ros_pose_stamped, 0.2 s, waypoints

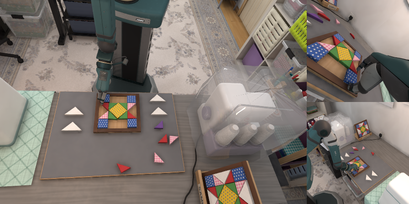R 494 44 48, 13 -7 -99, 98 18 12, 31, tips 15 15 125, 15 78 126, 6 44 74. Base. Camera 937 280 782, -56 -1 -83, -23 96 14
pose: {position: {x: 0.4942, y: 0.0437, z: 0.0479}, orientation: {x: 0.642, y: 0.763, z: 0.018, w: 0.073}}
gripper: {position: 0.0307}
thumb: {thumb_x: 0.0148, thumb_y: 0.0153, thumb_z: 0.1246}
index: {index_x: 0.0145, index_y: 0.0785, index_z: 0.1259}
middle: {middle_x: 0.0060, middle_y: 0.0435, middle_z: 0.0741}
base: {forward: 0.0000, left: 0.0000, turn_left: 0.000}

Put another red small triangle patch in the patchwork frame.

pose: {position: {x: 0.4981, y: 0.0446, z: 0.0479}, orientation: {x: 0.645, y: 0.761, z: 0.014, w: 0.070}}
gripper: {position: 0.0315}
thumb: {thumb_x: 0.0148, thumb_y: 0.0150, thumb_z: 0.1246}
index: {index_x: 0.0144, index_y: 0.0780, index_z: 0.1259}
middle: {middle_x: 0.0058, middle_y: 0.0437, middle_z: 0.0738}
base: {forward: 0.0002, left: 0.0000, turn_left: 0.000}
